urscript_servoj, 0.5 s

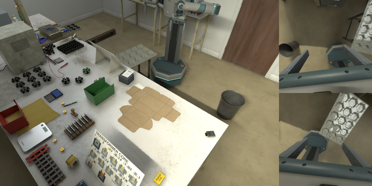R joints 109 41 -79 131 -63 98 -87, 411 -163 1180, 0 0 -100, 0 -100 0, 128. L joints 106 43 -91 107 104 -96 64, 570 222 1135, 0 0 -100, 0 -100 0, 128. Torso joints 746. Base. Camera 2330 759 2015, -62 -35 -71, -49 87 -1
servoj([1.9086, 0.7161, -1.3831, 2.2797, -1.1082, 1.7048, -1.5219]) # right
rq_move(0) # right
servoj([1.8434, 0.7528, -1.5803, 1.8634, 1.8126, -1.6811, 1.1236]) # left
rq_move(0) # left
set_torso([0.746])
set_base([0.000, 0.000, 0.0000])

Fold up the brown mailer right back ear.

servoj([1.9081, 0.7183, -1.3828, 2.2801, -1.1084, 1.7049, -1.5234]) # right
servoj([1.8437, 0.7512, -1.5804, 1.8631, 1.8126, -1.6813, 1.1249]) # left
set_base([0.057, 0.126, -0.0310])
